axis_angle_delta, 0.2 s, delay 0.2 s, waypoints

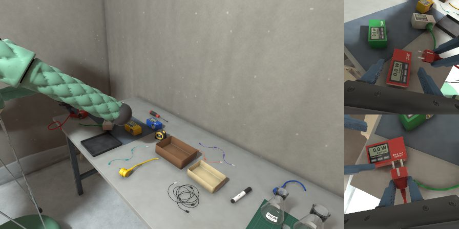R 575 46 78, 37 12 -92, 30 -95 -1, 28. L 647 130 92, 22 -71 -67, -95 -30 0, 79. Base. Camera -175 -1043 674, 82 37 -44, 45 -89 7

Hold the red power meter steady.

right position: 0.0 0.0 -0.4; rotation: 0.76 0.29 0.58 0.1; gripper: 0.0
left position: 0.0 0.0 -0.8; rotation: 0.38 0.00 0.92 0.5
base: 0.0 0.0 0.0
